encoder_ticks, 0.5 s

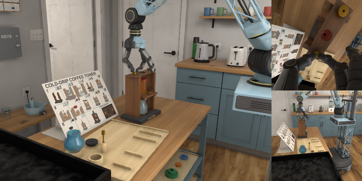R joints -39 31 -42 101 24 58 150, 702 91 1105, -1 0 -100, -95 -30 1, 5, tips 0 -15 174, 30 100 174, 0 14 176, -30 100 174. Torso joints 549. Camera 104 1268 1358, 43 -86 -28, -89 -45 1
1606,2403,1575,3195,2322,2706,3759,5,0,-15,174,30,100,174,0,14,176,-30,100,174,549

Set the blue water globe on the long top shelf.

1605,2400,1573,3191,2318,2713,3760,37,0,-32,176,30,125,157,0,29,178,-30,124,157,549
